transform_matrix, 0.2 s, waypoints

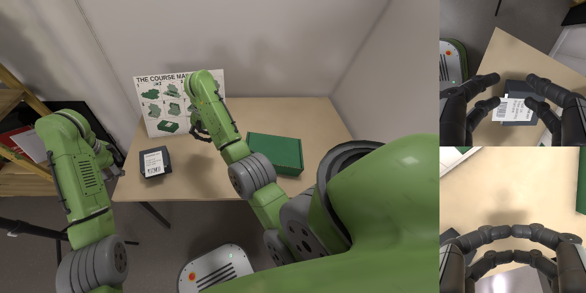R 542 -161 150, 0 0 -100, -68 -73 0, 0, tips 18 -8 131, 18 5 130, -18 6 130, -18 -6 130. L 531 188 171, 17 1 -99, 98 4 17, 34, tips 18 25 147, 18 -25 146, -18 -25 147, -18 25 147. Base. Camera 100 -30 716, 54 -24 -81, -41 -91 0
right matrix: 0.731 -0.683 -0.001 0.542 -0.683 -0.731 0.004 -0.161 -0.003 -0.002 -1.000 0.150; gripper: 0.000; thumb: 0.018 -0.008 0.131; index: 0.018 0.005 0.130; middle: -0.018 0.006 0.130; ring: -0.018 -0.006 0.130
left matrix: -0.037 0.984 0.172 0.531 0.999 0.036 0.007 0.188 0.001 0.172 -0.985 0.171; gripper: 0.034; thumb: 0.018 0.025 0.147; index: 0.018 -0.025 0.146; middle: -0.018 -0.025 0.147; ring: -0.018 0.025 0.147
base: 0.000 0.000 0.000

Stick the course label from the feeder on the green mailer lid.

right matrix: 0.731 -0.683 -0.002 0.543 -0.683 -0.731 0.003 -0.161 -0.003 -0.001 -1.000 0.150; thumb: 0.018 -0.006 0.129; index: 0.018 0.003 0.129; middle: -0.018 0.004 0.129; ring: -0.018 -0.004 0.129
left matrix: 0.060 0.959 0.277 0.514 0.998 -0.055 -0.026 0.156 -0.009 0.278 -0.961 0.160; index: 0.018 -0.025 0.147
